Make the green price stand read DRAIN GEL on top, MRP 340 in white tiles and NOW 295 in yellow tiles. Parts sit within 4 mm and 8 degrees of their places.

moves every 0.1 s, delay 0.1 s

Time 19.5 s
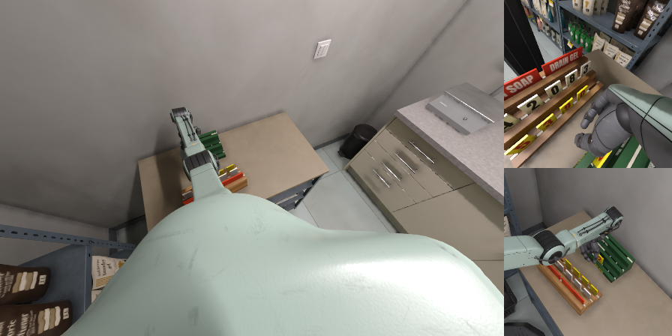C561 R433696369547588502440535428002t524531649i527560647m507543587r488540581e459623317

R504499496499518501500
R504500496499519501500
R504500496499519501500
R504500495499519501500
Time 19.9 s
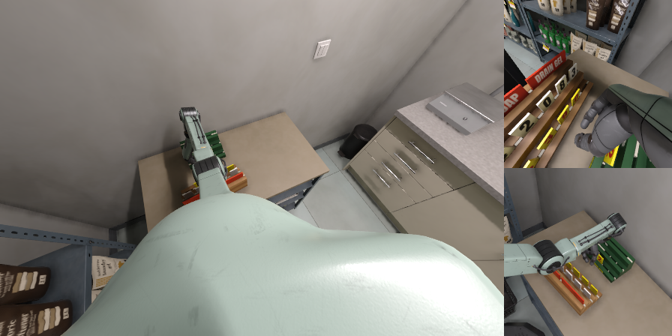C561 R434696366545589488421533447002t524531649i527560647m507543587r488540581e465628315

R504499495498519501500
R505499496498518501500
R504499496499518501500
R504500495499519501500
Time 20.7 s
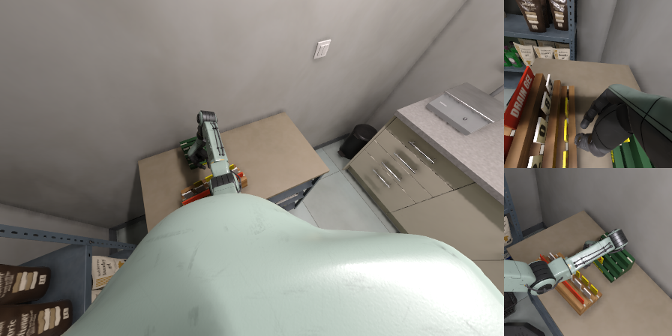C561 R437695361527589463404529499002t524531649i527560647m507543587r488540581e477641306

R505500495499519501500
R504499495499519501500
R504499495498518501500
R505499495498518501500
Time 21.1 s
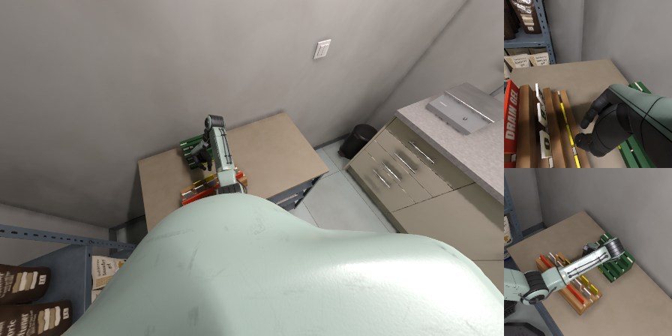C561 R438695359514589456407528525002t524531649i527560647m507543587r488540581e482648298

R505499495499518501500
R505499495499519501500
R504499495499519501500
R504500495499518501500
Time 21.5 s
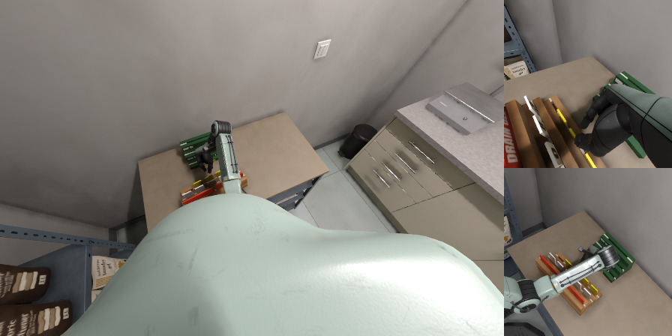C561 R440694356498588452420527553002t524531649i527560647m507543587r488540581e487654287

R505500495499518500500
R505500495498519500500
R504501494498518501500
R503502494499516501500
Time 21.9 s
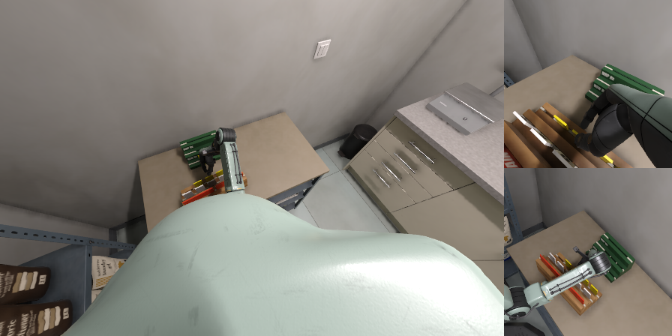C561 R441694354485587453435527571002t524531649i527560647m507543587r488540581e489657280

R502502496500510500500
R501502499500504500500
hold
hold
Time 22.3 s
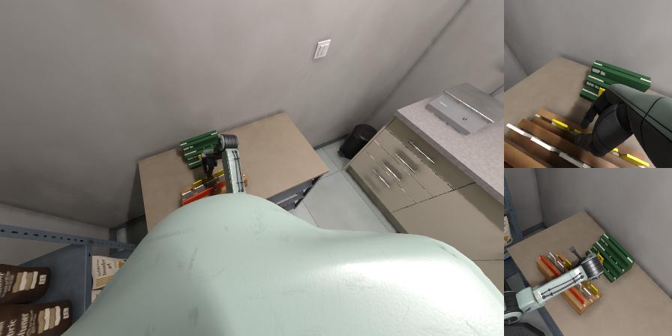C561 R442695353477586455447527580002t524531649i527560647m507543587r488540581e490659274

R500500500500500500500
hold
hold
hold
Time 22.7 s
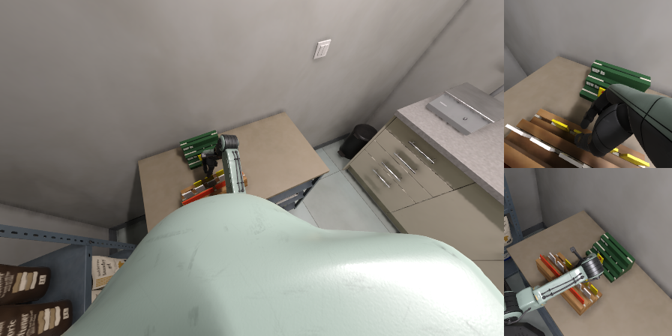C561 R442695353476586455447527580002t524531649i527560647m507543587r488540581e490659274

R500512500
R501524499
R501525499
R501518500
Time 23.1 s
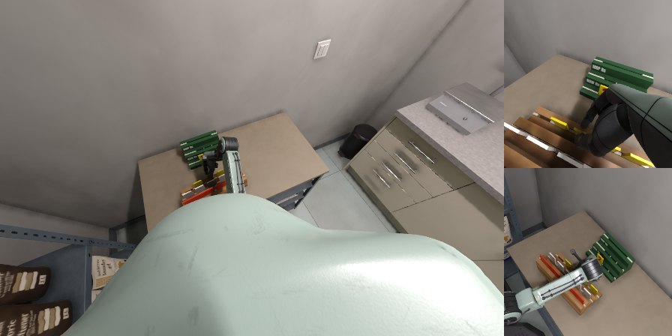C561 R442700353477586455447528580002t524531649i527560647m507543587r488540581e491660273

R500510500
R500503499501500501500
hold
R500500500500500500500
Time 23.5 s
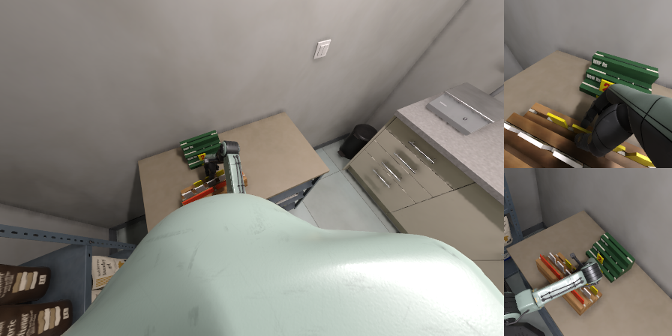C561 R442705353476586455447527580002t524531649i527560647m507543587r488540581e491660272

hold
R500500500t500506500i500496498
Ri500495498
Ri500496498
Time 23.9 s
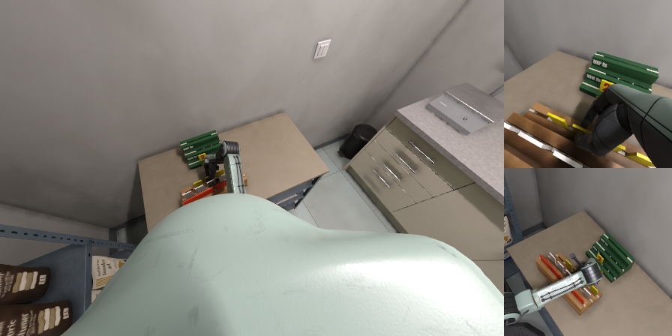C561 R442705353476586455447527580000t524532649i527559646m507543587r488540581e491660272

Rt500503500i500497498
Rt499504500
Rt499505500
hold
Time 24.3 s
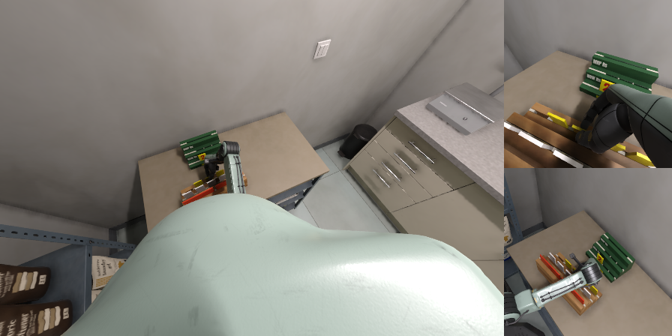C561 R442705353476586455447527580000t524536650i527556644m507543587r488540581e491660272

Rt500503500
Rt501501500
Rt501499500
hold
hold
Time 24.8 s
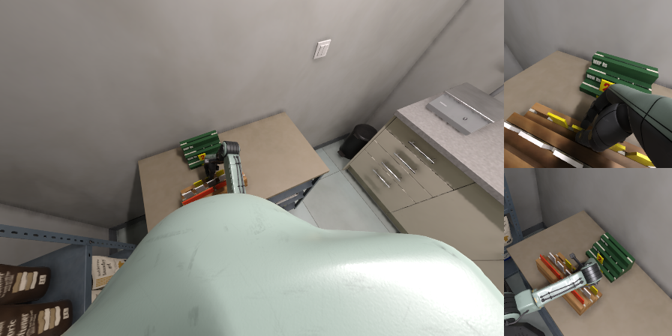C561 R442705353476586455447527580000t524535650i527556644m507543587r488540581e491660272

R500490500t500502499
R500481501500498500500t500502498
R499483504500492499500t499503498
R498490506500486499500
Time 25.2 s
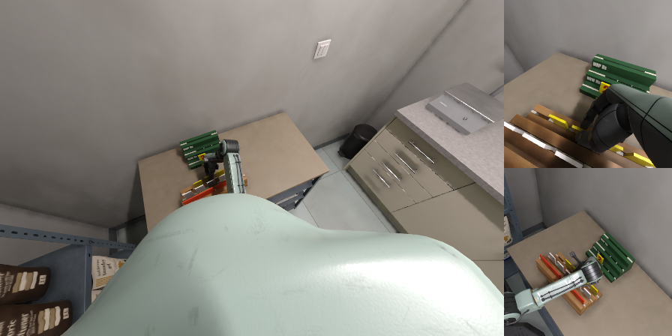C561 R442701353477586455446527580000t524535649i527556644m507543587r488540581e491660273

R497495508500482499500t501504499
R498497508500481499500t502504500
R498497508500481499500
R498497507501481499500
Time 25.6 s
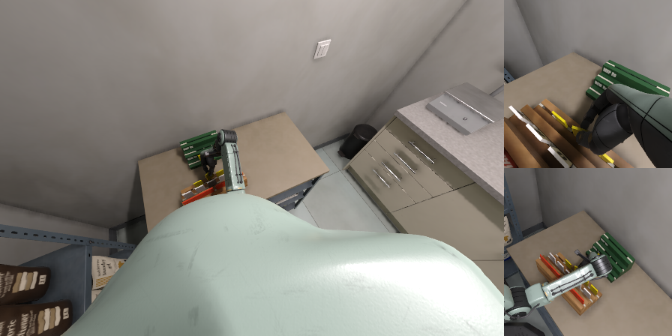C561 R442698355490587451429528564000t524536649i527556644m507543587r488540581e488656283

R498498506501481499500
R498499506501482499500
R498499507501482499500
R498498507500481499500
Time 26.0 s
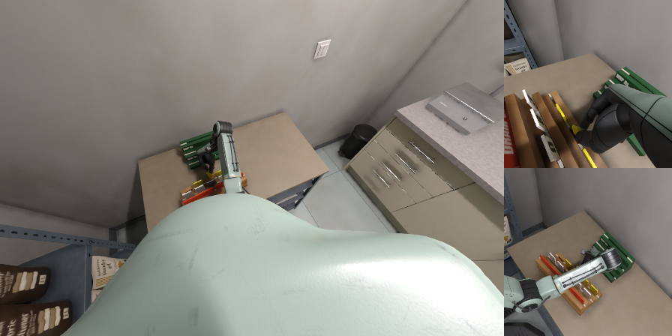C561 R442697359507587452412528539000t524536649i527556644m507543587r488540581e484649296

R498498506500481499500
R498499506501481499500
R499499506501482499500
R499499505501482499500
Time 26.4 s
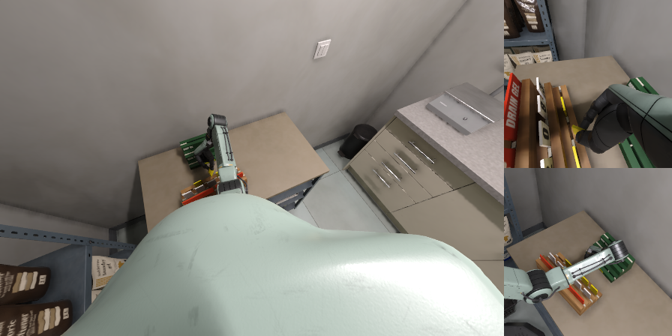C561 R441697361520587456406530515000t524536649i527556644m507543587r488540581e481644303

R499499505501481499500
R498499506501481499500
R498499506501481499500
R498499505501481499500
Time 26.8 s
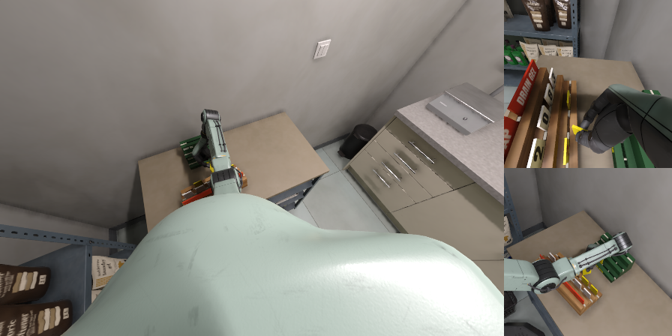C561 R442697364533587464406531488000t524536649i527556644m507543587r488540581e476637311

R499499505501482499500
R499500504501482499500
R499500505501481499500
R499499505501481499500
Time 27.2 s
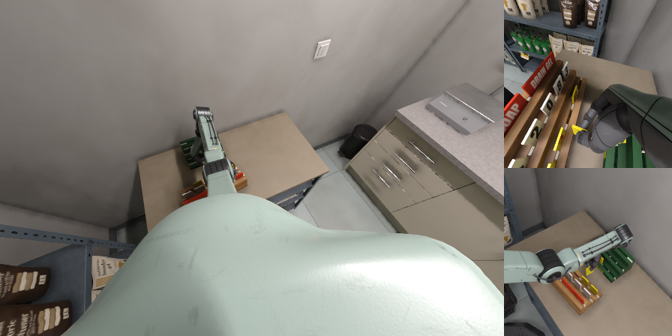C561 R441697367543587476413532463000t524536649i527556644m507543587r488540581e471630316

R499499505501481499500
R499499505501481498500
R498499505501481498500
R499500504501482499500
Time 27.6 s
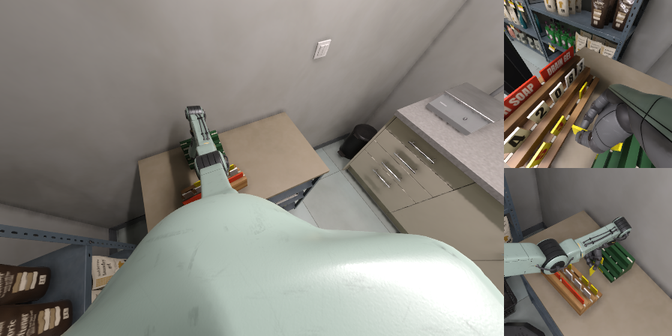C561 R441696370549586491428535439000t524536649i527556644m507543587r488540581e465624319

R499500504501482499500
R500500504501481499500
R500499505501481499500
R499499505501481499500
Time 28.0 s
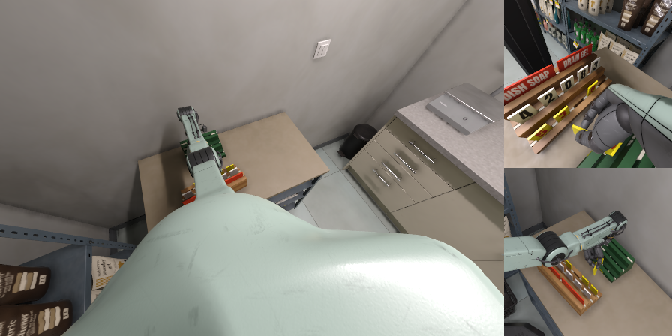C561 R441697372551586507449537422000t524536649i527556644m507543587r488540581e460621320

R499499506501481498500
R500500505501482498500
R500500505501482499500
R500500505501481499500
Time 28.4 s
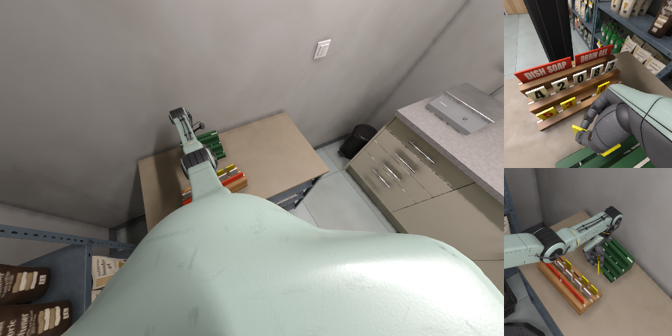C561 R441696376549584522474538411000t524536649i527556644m507543587r488540581e457621318

R499500506501481498500
R500500505501481498500
R500500506501481499500
R500501506500481498500
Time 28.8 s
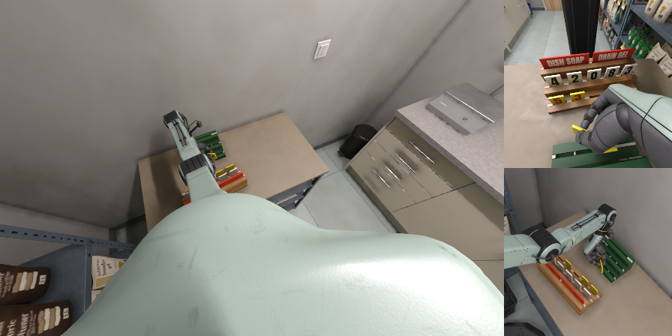C561 R441696379541583537501540408000t524536649i527556644m507543587r488540581e455624314

R499500507500482498500
R499501507501482498500
R499502507501482499500
R499503507500484499500
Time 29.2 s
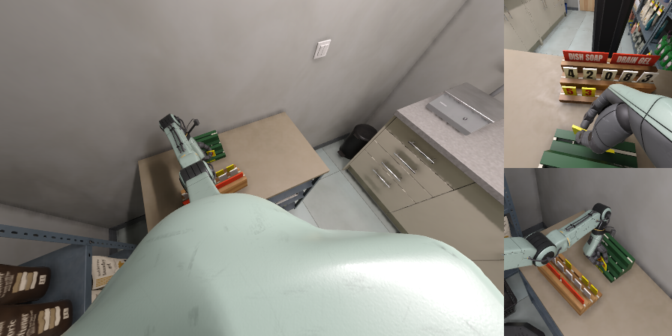C561 R440697382531582547528540412000t524536649i527556644m507543587r488540581e454628310

R500503505500490499500
R500503502500496499500
hold
R500500500501500500500
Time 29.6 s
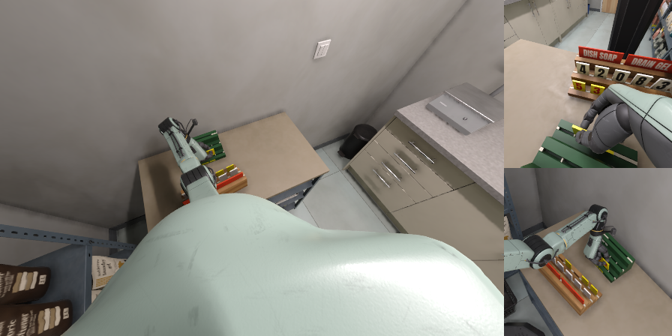C561 R439698385524582552542539418000t524536649i527556644m507543587r488540581e455631308

hold
R500500500
hold
hold
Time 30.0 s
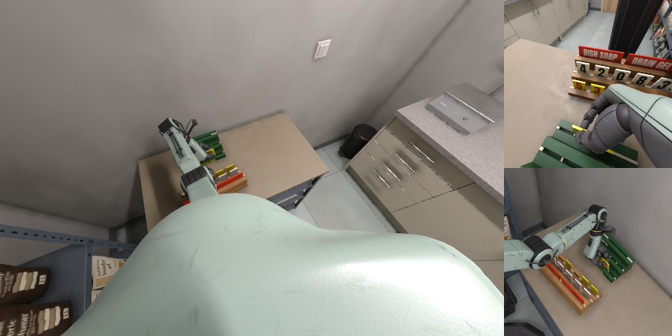C561 R439698385524582552542540418000t524536649i527556644m507543587r488540581e455631307

R498503501
R496506502500502500500
R497507501
R499506500
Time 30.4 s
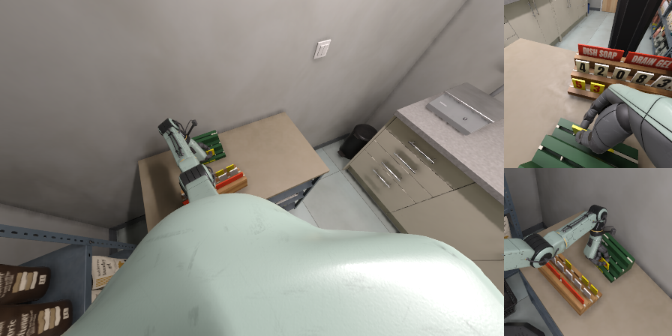C561 R438699385525582552541540418000t524536649i527556644m507543587r488540581e454629309

R499506500
R499505501500500501500
R499505502
R499506503
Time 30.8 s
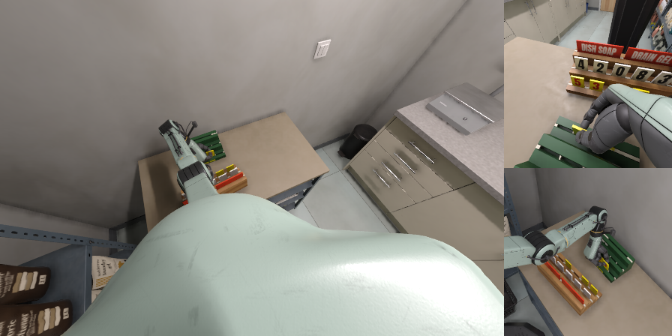C561 R438702385525582552540540418000t524536649i527556644m507543587r488540581e453627310

R499506503
R499505503
R499503502
R500503501
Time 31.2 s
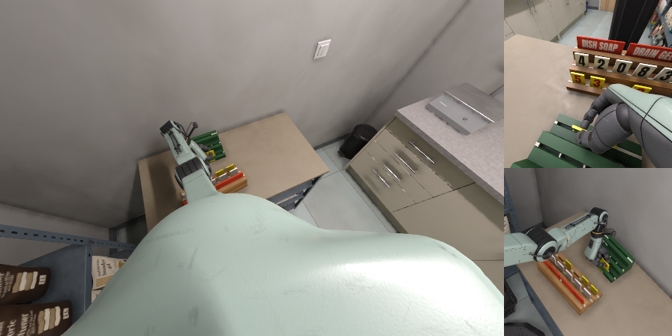C561 R437705387525582552540540418000t524536649i527556644m507543587r488540581e451623312

hold
hold
hold
Rt501493500i500502501
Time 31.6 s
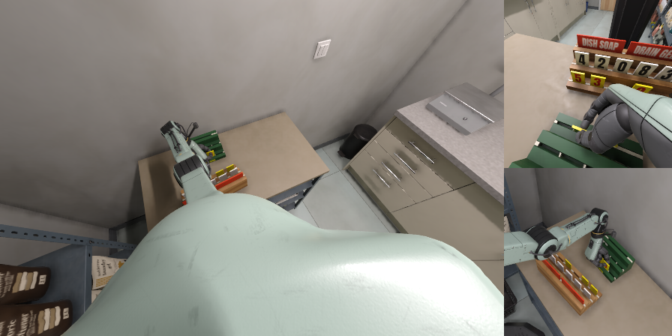C561 R437705387525582552540540418000t524536649i527556644m507543587r488540581e451623313

Rt503492500
Rt504492500
Rt501496500i500501501
Rt498501500i500501501
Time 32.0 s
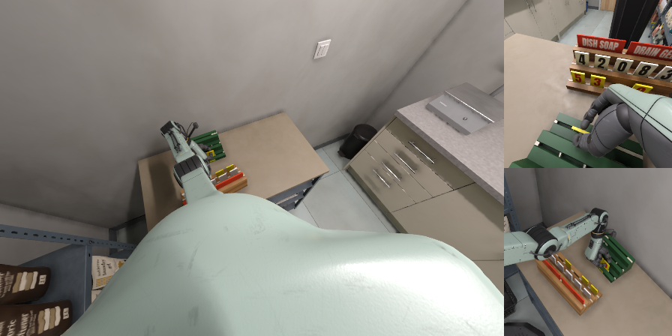C561 R437705387525582552540540418004t528528649i527558645m507543587r488540581e451623313

Rt497503500i500501501
Ri500501501
hold
hold
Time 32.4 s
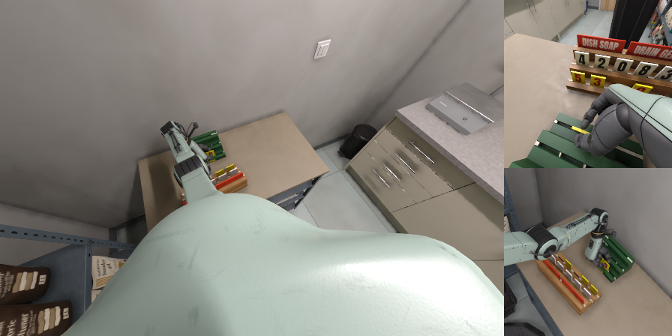C561 R437705387525582552540540418002t525530649i527559647m507543587r488540581e451623313

R500490500500501500500
R501481499500503500500
R505483496500509501500
R508490494500515501500
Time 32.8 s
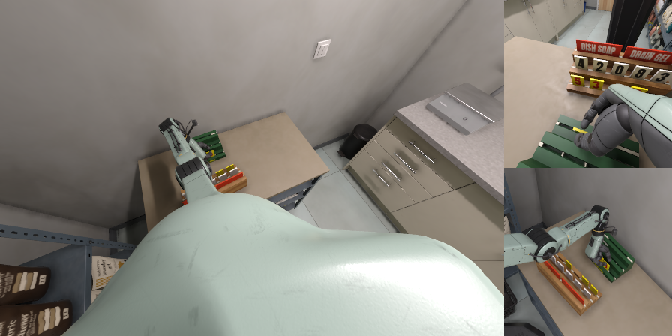C561 R438700386527582550535540415002t525530649i527560647m507543587r488540581e453625312

R509494494499518502500
R509496495499519502500
R509498495499519501500
R508497495499519501500
